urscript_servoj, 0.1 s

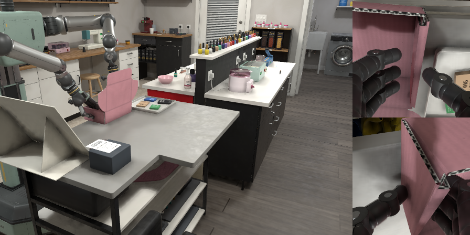R joints 89 19 -117 104 -40 -33 74, 553 26 39, 46 29 -84, -9 96 28, 9, tips 0 -12 143, 23 16 146, 0 14 146, -23 13 146. L joints 99 44 -115 104 -63 -6 55, 557 241 82, 17 -2 -98, 6 100 -1, 25, tips 0 23 145, 23 -20 146, 0 -20 146, -23 -20 147. Torso joints 743. Base. Camera 1583 -1079 588, -41 84 -36, 90 44 1
servoj([1.5486, 0.3295, -2.0473, 1.8207, -0.6935, -0.5707, 1.2908]) # right
rq_move(237) # right
set_thumb([0.000, -0.012, 0.143]) # right
set_index([0.023, 0.016, 0.146]) # right
set_middle([0.000, 0.014, 0.146]) # right
set_ring([-0.023, 0.013, 0.146]) # right
servoj([1.7275, 0.7721, -2.0139, 1.8091, -1.1070, -0.1081, 0.9555]) # left
rq_move(204) # left
set_thumb([0.000, 0.023, 0.145]) # left
set_index([0.023, -0.020, 0.146]) # left
set_middle([0.000, -0.020, 0.146]) # left
set_ring([-0.023, -0.020, 0.147]) # left
set_torso([0.743])
set_base([0.000, 0.000, 0.0000])

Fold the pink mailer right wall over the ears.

servoj([1.5604, 0.3226, -2.0644, 1.8194, -0.6825, -0.5623, 1.3010]) # right
rq_move(255) # right
set_thumb([0.000, 0.004, 0.135]) # right
set_index([0.023, 0.009, 0.143]) # right
set_middle([0.000, 0.007, 0.143]) # right
set_ring([-0.023, 0.001, 0.141]) # right
servoj([1.7701, 0.7655, -1.9913, 1.8072, -1.1222, 0.0214, 0.9654]) # left
set_ring([-0.023, -0.021, 0.147]) # left
set_torso([0.741])
set_base([0.000, 0.000, 0.0001])
